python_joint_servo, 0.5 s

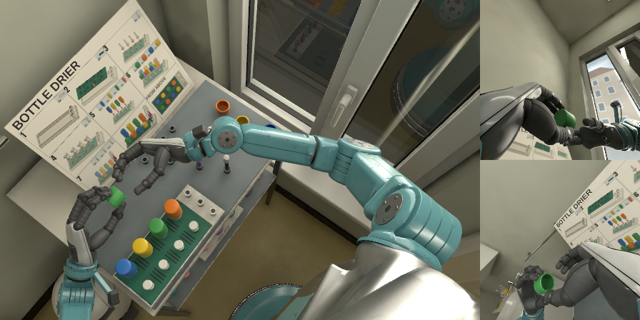R joints 25 34 -24 100 88 -33 52, 542 -108 230, 6 100 -2, 96 -7 -26, 47, tips 15 16 125, 22 78 125, 4 78 126. L joints 67 11 -103 45 51 71 65, 544 -56 235, -6 -100 0, -50 3 -86, 32, tips 15 -22 124, 21 -69 125, 4 -69 125. Torso joints 317. Base. Camera 216 -3 1035, 18 -31 -93, -85 -53 1
right.servo_j([0.436, 0.591, -0.414, 1.740, 1.537, -0.571, 0.910])
right.gripper.move(0.047)
right.move_thumb(0.015, 0.016, 0.125)
right.move_index(0.022, 0.078, 0.125)
right.move_middle(0.004, 0.078, 0.126)
left.servo_j([1.173, 0.190, -1.790, 0.788, 0.891, 1.234, 1.126])
left.gripper.move(0.032)
left.move_thumb(0.015, -0.022, 0.124)
left.move_index(0.021, -0.069, 0.125)
left.move_middle(0.004, -0.069, 0.125)
torso.move(0.317)
base.move(0.000, 0.000, 0.000)

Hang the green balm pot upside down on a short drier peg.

right.servo_j([0.485, 0.771, -0.349, 1.627, 1.665, -0.802, 0.564])
right.gripper.move(0.049)
right.move_thumb(0.015, 0.015, 0.125)
right.move_index(0.022, 0.079, 0.125)
right.move_middle(0.004, 0.079, 0.125)
left.servo_j([1.352, 0.526, -1.873, 1.393, 0.931, 0.745, 0.905])
left.gripper.move(0.017)
left.move_thumb(0.016, -0.030, 0.123)
left.move_index(0.021, -0.066, 0.125)
left.move_middle(0.004, -0.066, 0.125)
